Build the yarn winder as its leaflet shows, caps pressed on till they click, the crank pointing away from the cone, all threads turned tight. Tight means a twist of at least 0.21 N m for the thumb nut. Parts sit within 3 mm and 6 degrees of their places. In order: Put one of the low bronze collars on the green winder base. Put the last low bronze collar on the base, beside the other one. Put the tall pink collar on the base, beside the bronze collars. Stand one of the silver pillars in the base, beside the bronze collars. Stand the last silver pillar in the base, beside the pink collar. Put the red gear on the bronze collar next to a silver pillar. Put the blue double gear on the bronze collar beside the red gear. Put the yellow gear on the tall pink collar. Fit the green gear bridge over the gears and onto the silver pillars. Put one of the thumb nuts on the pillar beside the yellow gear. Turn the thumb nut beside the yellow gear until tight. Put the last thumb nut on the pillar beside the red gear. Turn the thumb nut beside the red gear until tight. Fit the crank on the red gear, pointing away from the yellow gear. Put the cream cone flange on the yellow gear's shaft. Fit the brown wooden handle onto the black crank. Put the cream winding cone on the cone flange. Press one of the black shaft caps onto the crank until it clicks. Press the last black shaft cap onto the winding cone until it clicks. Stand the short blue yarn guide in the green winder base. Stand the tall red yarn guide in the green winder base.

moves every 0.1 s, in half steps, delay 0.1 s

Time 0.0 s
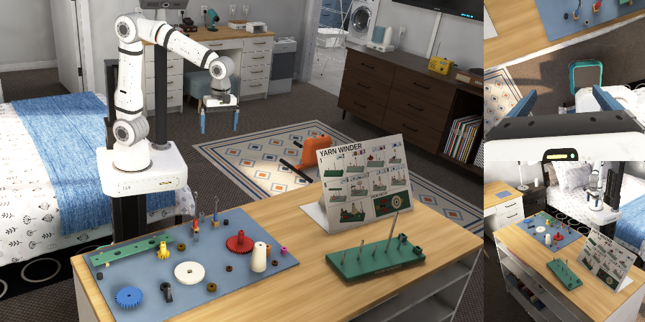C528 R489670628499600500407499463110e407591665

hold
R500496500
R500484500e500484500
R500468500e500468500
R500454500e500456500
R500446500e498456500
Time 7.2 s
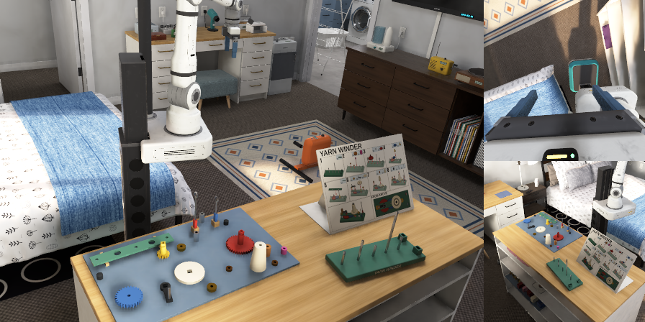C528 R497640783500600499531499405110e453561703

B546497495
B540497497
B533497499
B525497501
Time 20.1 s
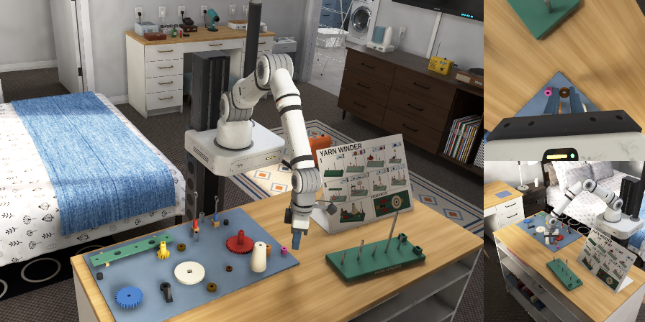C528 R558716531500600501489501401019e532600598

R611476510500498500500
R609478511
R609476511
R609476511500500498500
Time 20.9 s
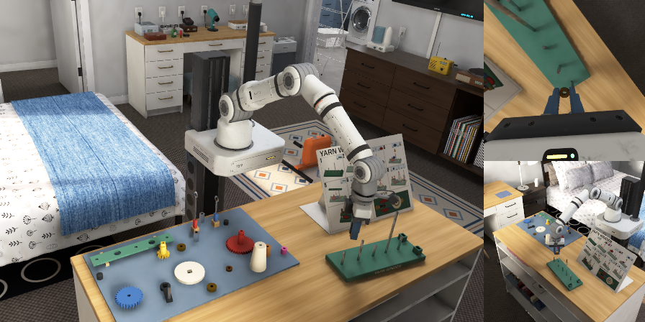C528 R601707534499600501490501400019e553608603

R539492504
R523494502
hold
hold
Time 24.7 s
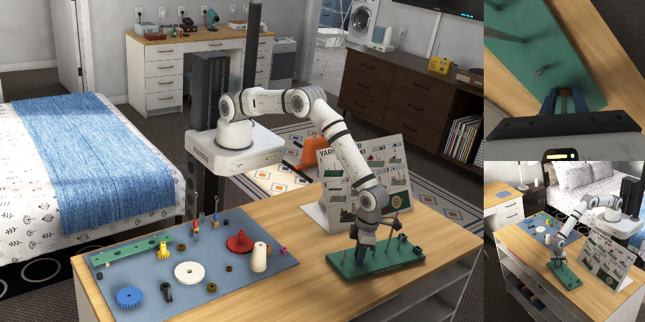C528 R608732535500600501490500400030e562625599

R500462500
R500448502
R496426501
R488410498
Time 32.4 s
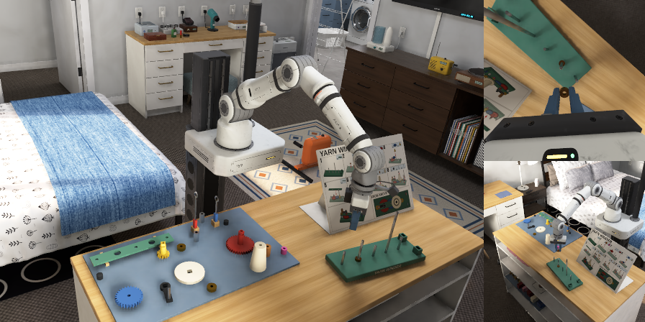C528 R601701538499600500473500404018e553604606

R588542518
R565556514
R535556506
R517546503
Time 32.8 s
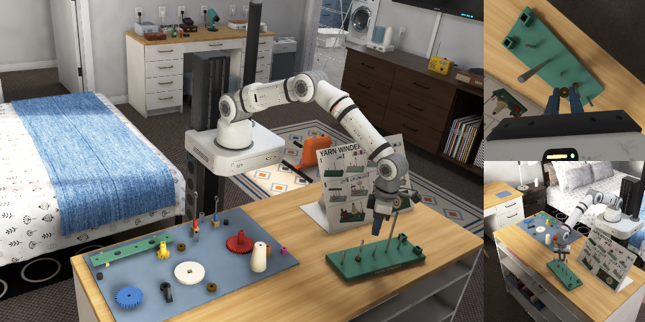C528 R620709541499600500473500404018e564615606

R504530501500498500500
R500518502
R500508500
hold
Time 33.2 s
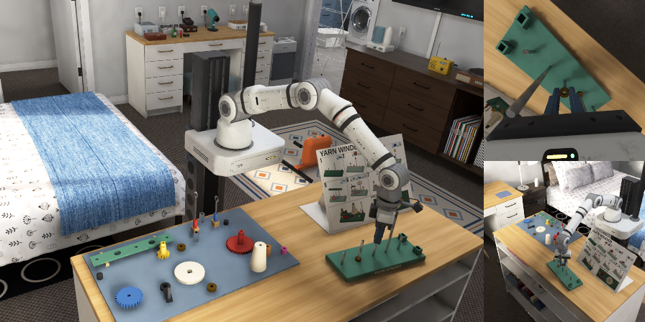C528 R622716542499600500474500404018e567620605

hold
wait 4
R500504500
R500510498
R502514498
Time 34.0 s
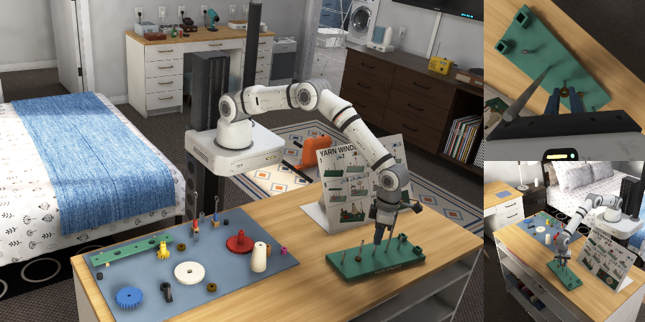C528 R622717542499600500474500404018e567620605

R502514498500500498500
R500514500
R498516500
R500526500
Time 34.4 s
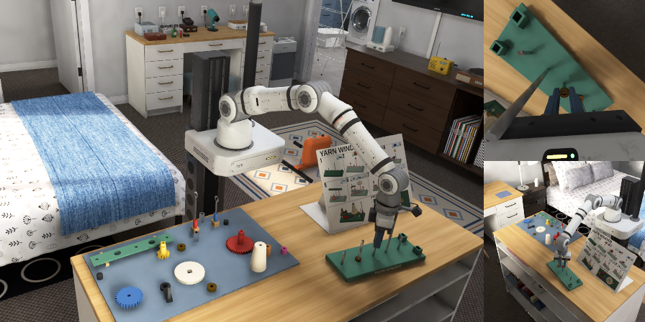C528 R622720541500600500474500404018e567622604

R500538500
R500544500
R500542500
R500530500
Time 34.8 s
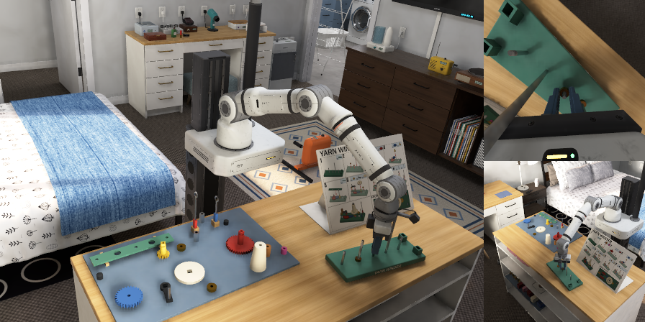C528 R622727541500600500474500404018e568626603

R500518500
hold
hold
R498502500500500500512
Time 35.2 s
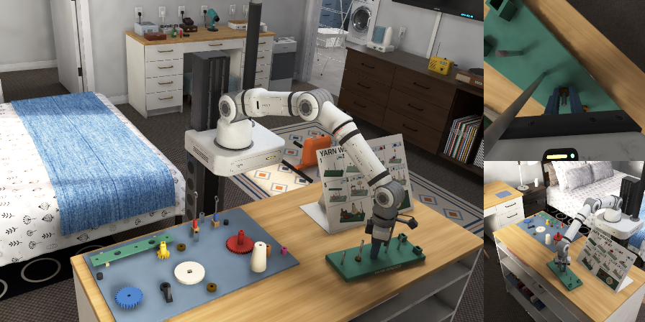C528 R622731541500600500474500404018e569629603

hold
hold
hold
R500498500
R500488502
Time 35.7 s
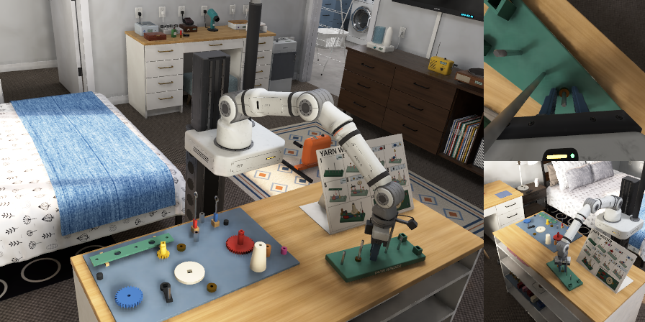C528 R622732541500600500474500404030e569629603

R500476502
R498460502
R491446506500502498503
R474434512499506494500
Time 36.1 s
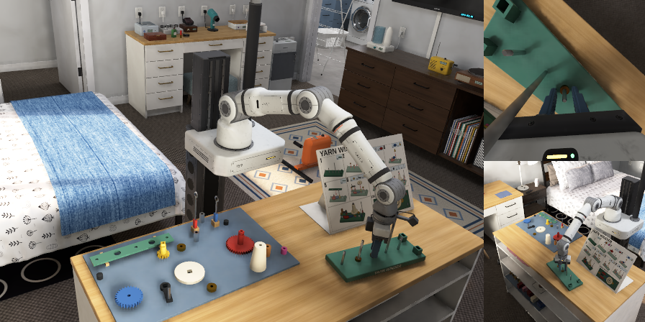C528 R622727542500600500474500404030e568626603

R453426524496508486506
R429436536493512481500
R412454543492514475500
R399476537492516475500
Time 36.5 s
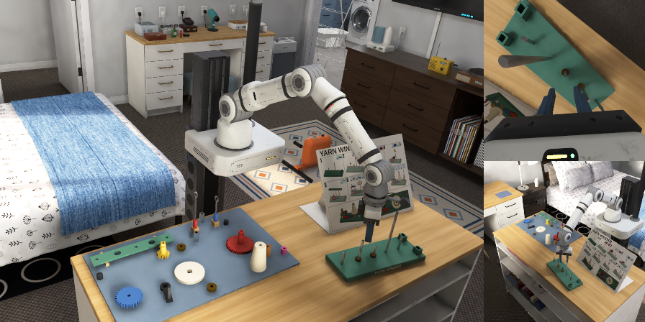C528 R614714546508600497469500405036e559607609

R393488527490516475500
R389498518490516475500
R390506508490516475503
R398514496491514479500
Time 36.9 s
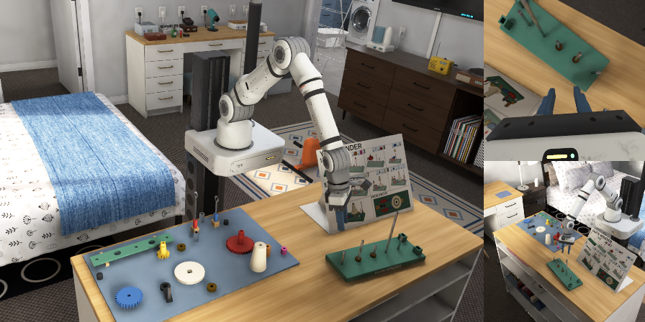C528 R593711552526596488458500409036e543589614

R409518490491512481500
R419520487491512483500
R420524483489512484500
R420526479489512484500
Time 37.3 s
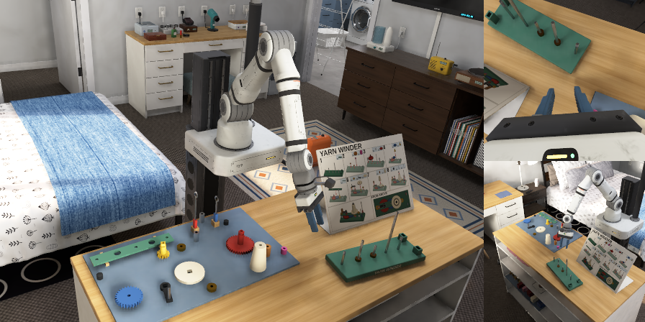C528 R574714551538590479450501414039e531586613

R419530475489512484500
R416532471489512484500
R427530473490508487500
R448522478
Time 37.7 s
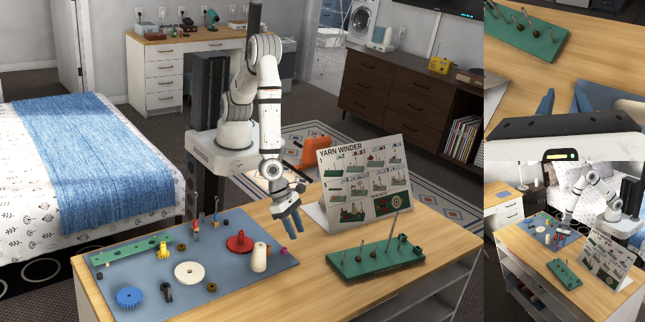C528 R558720546546583469442501418039e522589606

R472512488498502498500
hold
R498500498
hold
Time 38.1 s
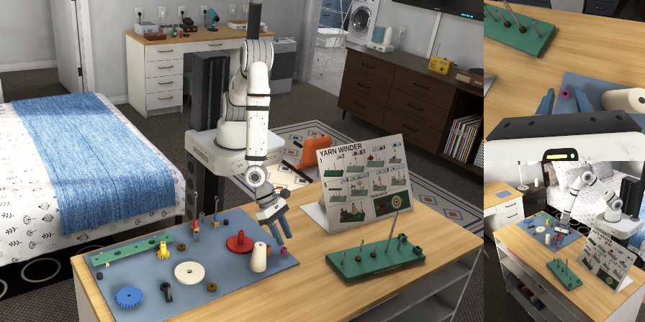C528 R550723543547581466441501419039e517592602

hold
R500502500
R502514500
R502526498
R502538498
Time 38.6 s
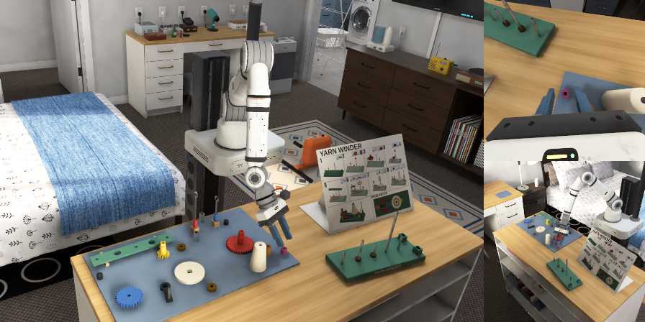C528 R550725543547581466441500419039e517592601

R500542498
R500536500
R500524500
hold
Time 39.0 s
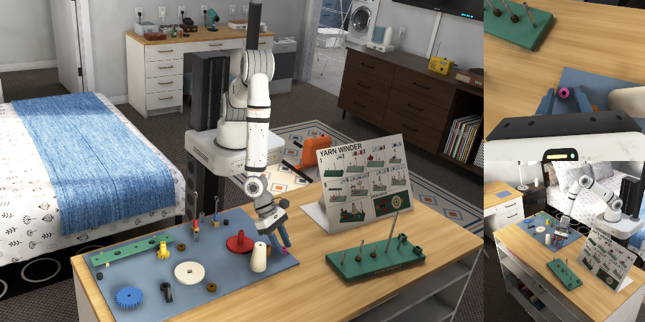C528 R551733543547581466441500420039e518598596

R500502502
hold
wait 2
R500500500500500500461
hold
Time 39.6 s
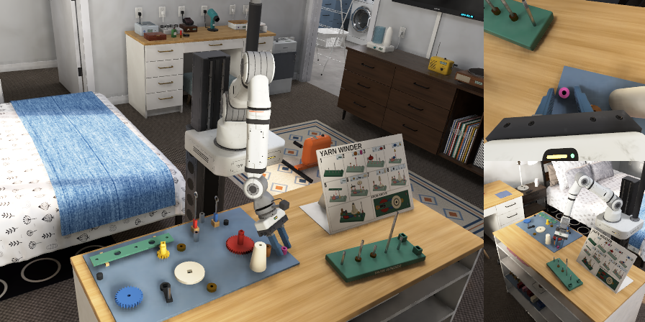C528 R551733543547581466441500420039e518599596

hold
hold
hold
hold
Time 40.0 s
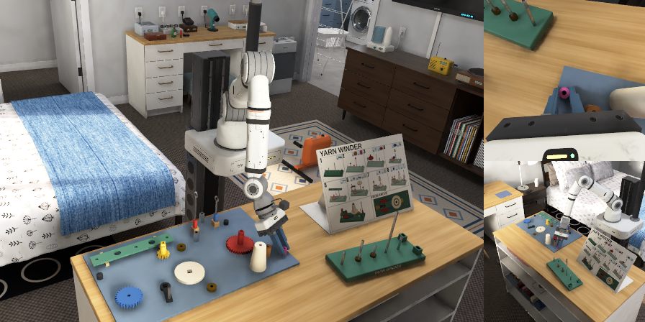C528 R551733543547581466441500419018e518599595

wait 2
R500488500
R500476500
R506460501
R516450501
R543444503500496500500
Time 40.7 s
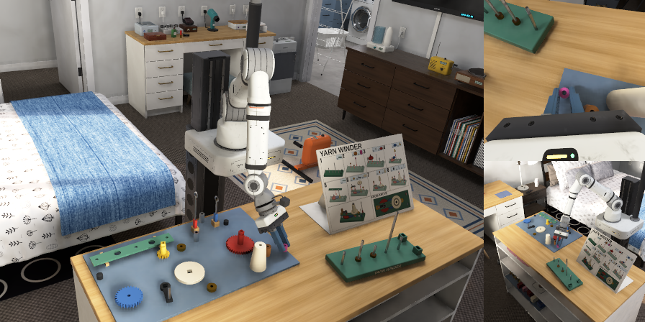C528 R551729543547581465441500420018e518596598

R572440505
R594440503500494500500
R602442504500494500500
R604442505500492500500
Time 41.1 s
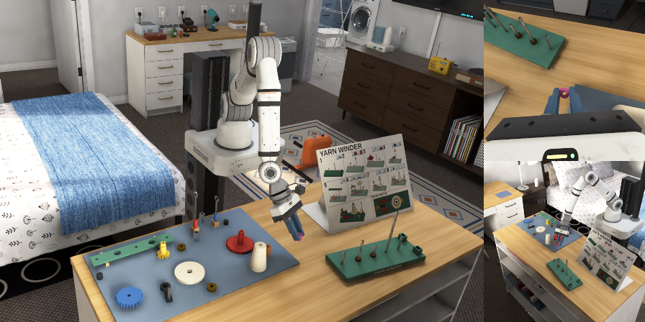C528 R564718543548581467443500418018e524589606

R606442505500492498500
R606442505500492498500
R606442505500492498500
R604442505500494500500
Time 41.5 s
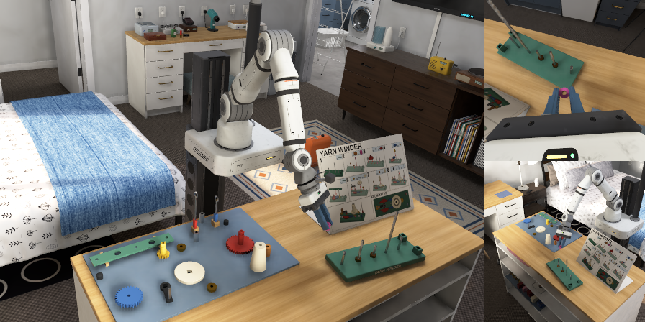C528 R585706544550581469447500415018e533585614

R604442505500494500500
R606442505500492498500
R606442505500492498500
R606442505500494500500
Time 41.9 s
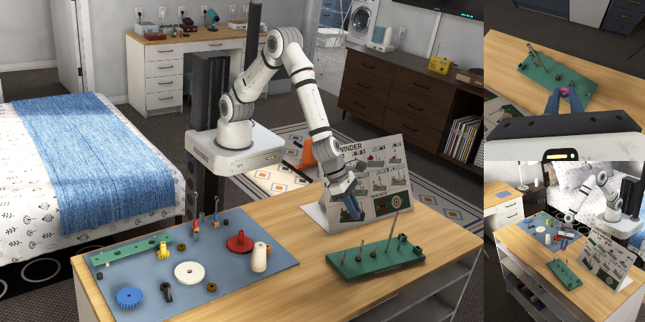C528 R606695545551581472452500413018e540584619

R604442505500494500500
R592452507500494498500
R578464506
R555488503500498498500
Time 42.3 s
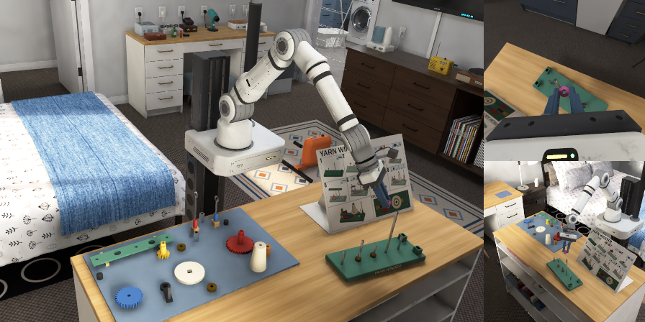C528 R626684546552581474456500410018e547586622

R535510500500498500500
R516522501
R504516499
R498508502
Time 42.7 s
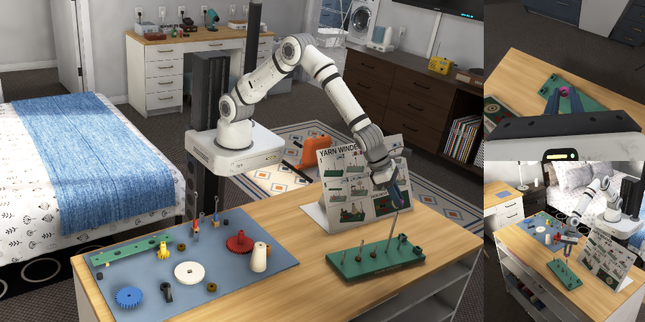C528 R635684546553581475457500410018e551589621

R498504500
hold
hold
hold
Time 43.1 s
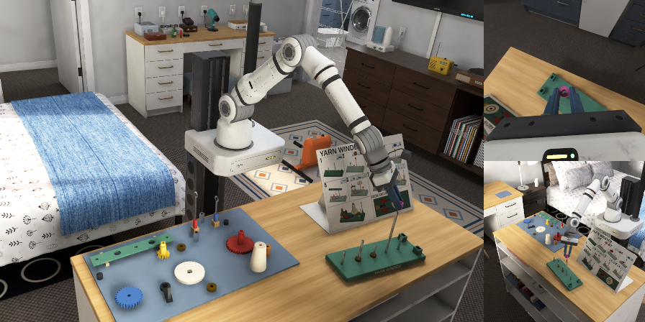C528 R635685546553581475457500410018e552590621

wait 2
R498506502
R498510502
R498514502
R500514500
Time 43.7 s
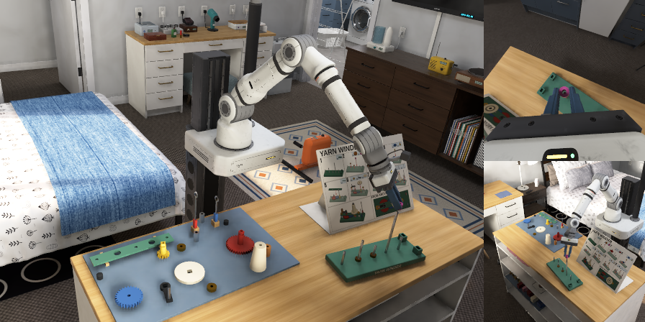C528 R634687547553581475457500410018e552590621

R500516500
R500516500
R500522500
R500530500
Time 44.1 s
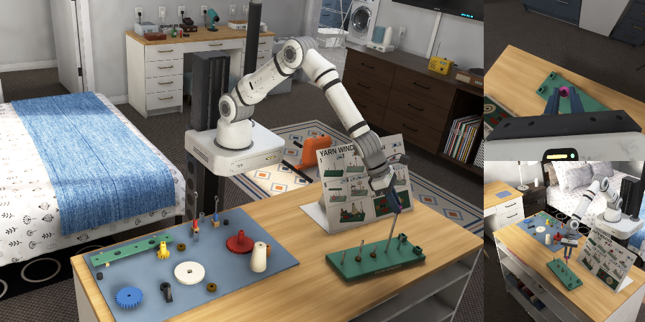C528 R634690547553581475457500410018e553591620

R500546500
R498556500
R498562500
R498562500
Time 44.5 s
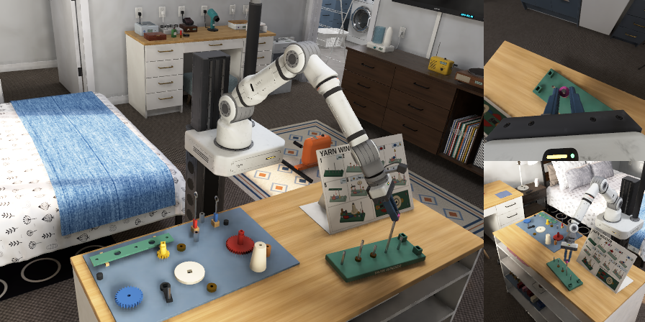C528 R634698547553581475457500410018e555595617

R500562500
R500562500
R498564500
R498562500
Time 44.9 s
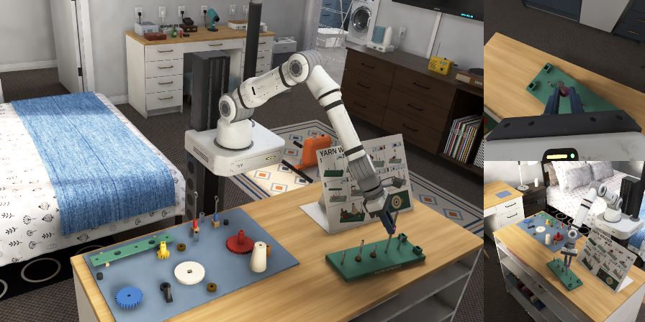C528 R634711547553581475457500410018e559601613

R498562500
R498560500
R498554500
R498544500
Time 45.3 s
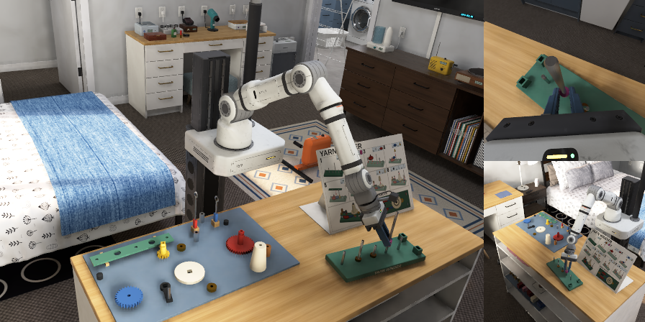C528 R634723547553581475457500410018e562608609

R498530500
R498518500
hold
hold
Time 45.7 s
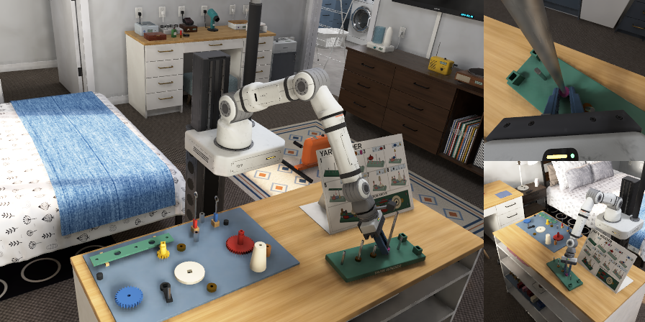C528 R634730547553581475457500410018e564613608

R498504502500500502512
hold
hold
hold
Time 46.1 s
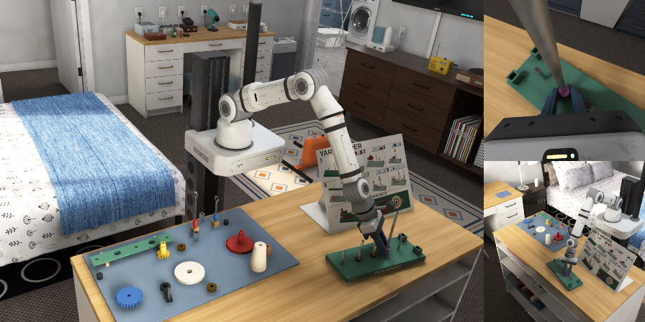C528 R634730547553581474457500410029e564613608

R500500498
R500488498
R500472498
R500460500
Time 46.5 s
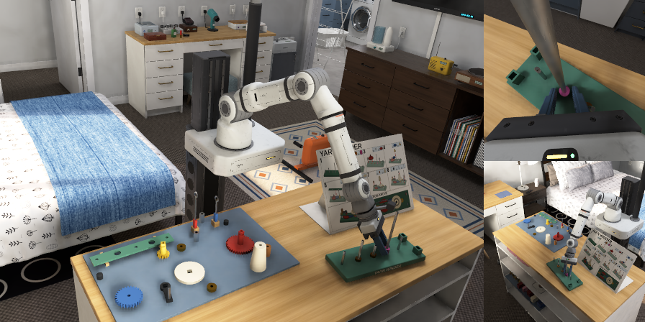C528 R634730547553581475457500410030e564612608

R496454503500502500500
R488436502500504500500
R474418504500506502500
R451414508503516504500
